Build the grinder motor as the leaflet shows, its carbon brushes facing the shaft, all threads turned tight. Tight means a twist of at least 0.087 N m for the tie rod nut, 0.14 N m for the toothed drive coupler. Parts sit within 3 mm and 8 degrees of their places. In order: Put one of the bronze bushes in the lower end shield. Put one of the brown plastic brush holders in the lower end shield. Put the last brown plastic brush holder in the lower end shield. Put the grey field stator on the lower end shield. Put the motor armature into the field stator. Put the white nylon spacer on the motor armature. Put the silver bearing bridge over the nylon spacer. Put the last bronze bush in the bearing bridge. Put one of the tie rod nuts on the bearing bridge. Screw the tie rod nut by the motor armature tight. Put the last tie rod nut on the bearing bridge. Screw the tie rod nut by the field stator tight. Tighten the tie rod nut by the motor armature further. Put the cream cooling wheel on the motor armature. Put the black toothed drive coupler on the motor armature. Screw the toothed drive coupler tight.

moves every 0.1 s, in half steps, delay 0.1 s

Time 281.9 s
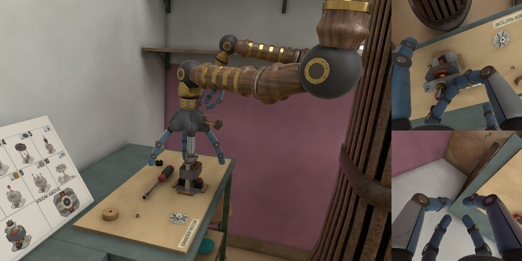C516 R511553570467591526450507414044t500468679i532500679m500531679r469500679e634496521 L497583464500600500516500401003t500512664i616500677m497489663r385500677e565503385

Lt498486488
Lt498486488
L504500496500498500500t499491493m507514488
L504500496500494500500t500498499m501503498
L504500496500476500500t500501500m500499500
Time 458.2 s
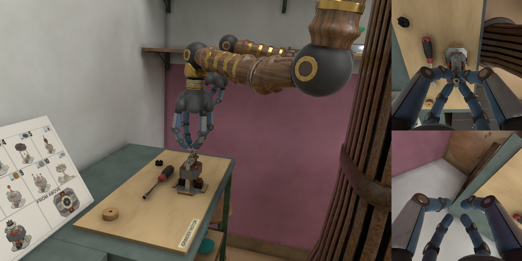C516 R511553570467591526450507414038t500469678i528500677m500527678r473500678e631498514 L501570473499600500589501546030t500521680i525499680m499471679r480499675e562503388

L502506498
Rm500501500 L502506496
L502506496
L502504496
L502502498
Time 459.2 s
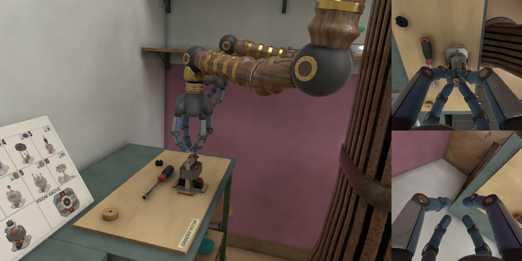C516 R511553570467591526450507414044t500468679i531500679m500531679r468500679e631498514 L501573473499600500589501546030t500521680i525499680m499471679r480499675e563503388

L502512498
L500510498
L500510498
L502510498
L502508498
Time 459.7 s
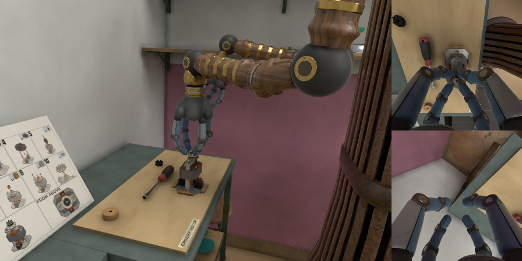C516 R511553570467591526450507414044t500468679i531500679m500531679r468500679e631498514 L501576473499600500589501546030t500521680i525499680m499471679r480499675e562502388

L502504496
hold
hold
R491498485503486492500
R480500473505472484500 Lt500494497i491501496m501509496r499501501
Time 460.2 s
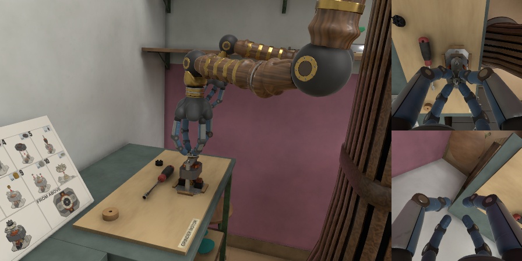C516 R511553569468591525454508412044t500468679i531500679m500531679r468500679e630498514 L501576473499600500589501546030t500521680i525499680m499471679r480499675e562502388

R468506462503468482500 Lt500501498i498501498m501504498r495501502
R461512453503468482500 Lt500508499i504501499m501499499r491501503
R457516447503466482500 L502502496t500509500i505501500m501497500r490501504
R456520443503466484500 Lt500509500i506500500r490500503
R454524443501468486500 Lt500505500r492500503
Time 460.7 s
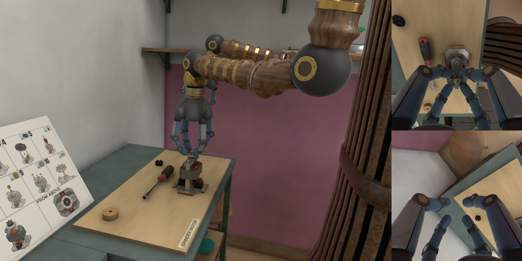C516 R500557557477595519486516402044t500468679i531500679m500531679r468500679e615501511 L501576473499600500589501546041t500531679i530500679m499470679r471500678e562503388

R452526441501466484500 L502498498t500501500i502500500r494500502
R452528439501466484500 L502490498t500499500r499500500
R452532439499466486500 L500480496i499500500r502500499
R452534439499466488500 L499472492500500502500
R452536439499466488500 L495466484500500504500
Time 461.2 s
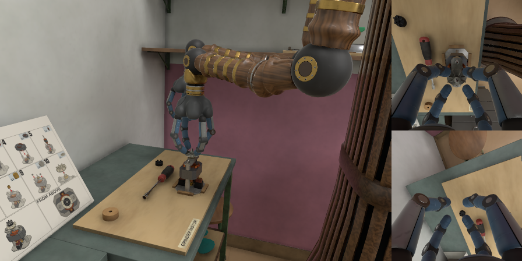C516 R486566541485598511520514403044t500468679i531500679m500532679r468500679e595503497 L501573472499600500589501546042t500531679i531500679m500469679r468500679e563503388

R452540441499466488500 L488464467502500506500r501500500
R452544443499466488500 L481466449501500508500
R454550443497466490500 L472468430499500510500
R457554445497466490500e423478457 L463470415499500512500
R461562451497466490500 L458472409499500512500
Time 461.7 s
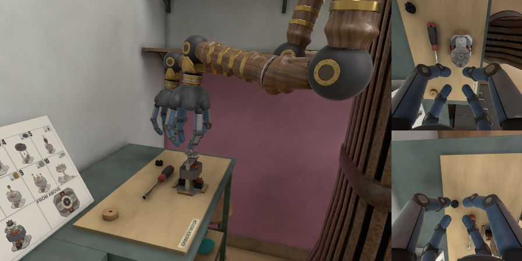C516 R473580526494600504552507415044t500468679i531500679m500532679r468500679e574499484 L493564457491600501588508546042t500531679i531500679m500469679r469500679e572503381

R465570456495466492500 L458476407499500512500
R476572470494470494500 L458478407499500512500
R487566481496478496500 L460480407499500512500
R497538492500488498500 L460482409499500512500
R502510498 L460482407499498512500
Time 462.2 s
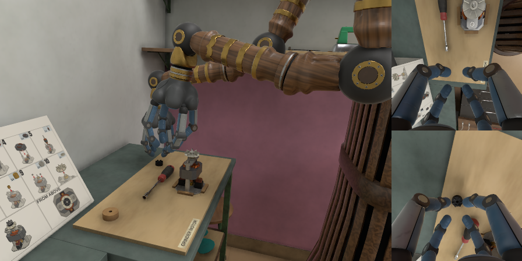C516 R466597518501600500571499430044t500468679i531500679m500532679r468500679e558493483 L480558432480598502587517546042t500531679i531500679m500469679r469500679e582503374

R506500502500500502500 L460482407499498514500
L458484407499500514500
L458486407499500512500e509498487
L456486407499500512500
L458490407499500512500
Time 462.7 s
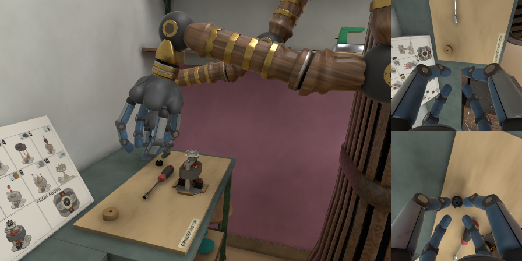C516 R467597518500600500571499430044t500468679i531500679m500532679r468500679e559493483 L468554407470595502585526546042t500531679i531500679m500469679r469500679e587502370

L460492407499498514500
L460494409499498516500
L465496418499500518500
L479498449499500512500
hold
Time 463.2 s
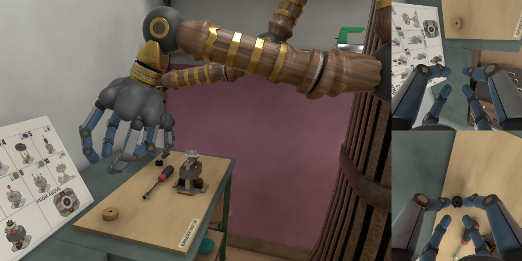C516 R467597518500600500571500430044t500468679i531500679m500532679r468500679e559493483 L457552385458591503581536547042t500531679i531500679m500469679r469500679e589501370

R502498500
hold
hold
L504498500
R504498502 L504498500
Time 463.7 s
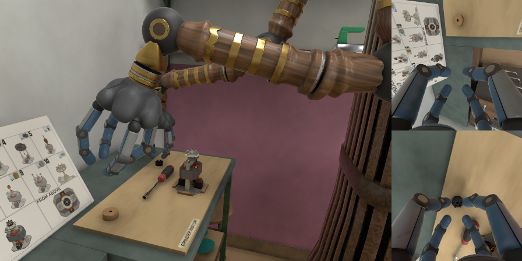C516 R467597518500600500571499430044t500468679i531500679m500532679r468500679e559493483 L457552385458591502581536547042t500531679i531500679m500469679r469500679e590501369

L506498500
L504498502
R502500502
hold
hold
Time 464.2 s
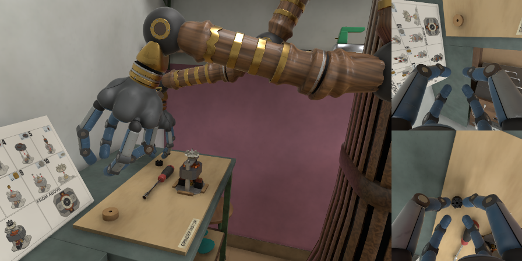C516 R467598518500600500571500430044t500468679i531500679m500532679r468500679e559493483 L457552385458591502581536547042t500531679i531500679m500469679r469500679e590501369

R504512500
R504524500
R504532500
R502532500
R502524500
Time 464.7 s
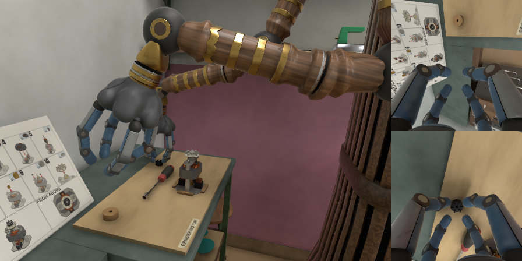C516 R467604518501600499571499430044t500468679i531500679m500532679r468500679e556492484 L457552385458591502581536547042t500531679i531500679m500469679r469500679e590501369

R502514500
R504506500
L504498500
R502498500
hold
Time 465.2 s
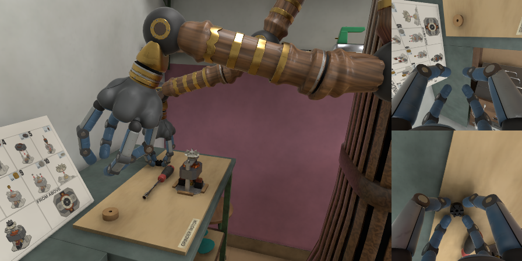C516 R467606518500600500571499430044t500468679i531500679m500532679r468500679e555492485 L457552385458591502581536547042t500531679i531500679m500469679r469500679e590501369

Rt500502500i497500500m500497500r503500500
Rt500508500i492500500m500492500r509500500
Rt500511500i488500500m500488500r513500500
Rt500512500i488500500m500487500r513500500
Rt500501500i498500499m500497499r503500499
Rt500504496i491500493m500490493r509500493
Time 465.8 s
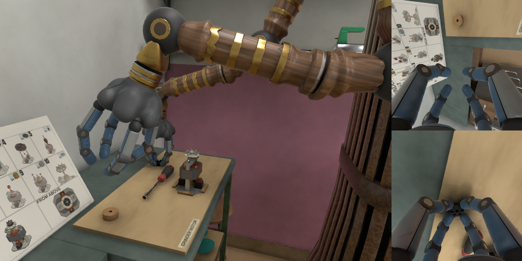C516 R467606518500600500571500430027t500477680i524500681m500524681r477500681e555492485 L457552385458591502581536547042t500531679i531500679m500469679r469500679e590501369

Rt500510493i483500489m500483489r517500489
Rt500513492i480500488m500480488r520501488
Rm500482489
hold
Rr518501490
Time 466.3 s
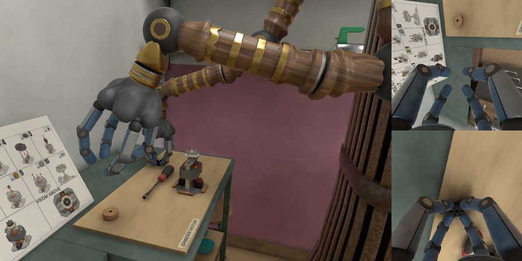C516 R467607518500600500571499430025t500477678i523500678m500522678r479499678e555492485 L457552385458591502581536547042t500531679i531500679m500469679r469500679e590501369

Rm499482490
hold
R502496500
R502482500e501498490
R504464500
